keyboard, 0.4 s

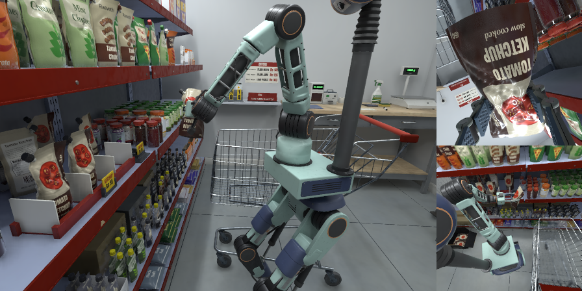R -101 195 1050, -21 19 96, -97 -15 -18, 57. Base. Camera 1317, 1 32 95, 100 -2 0

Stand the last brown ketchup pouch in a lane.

> a93 f7 s71 i4 q31 l6 x3
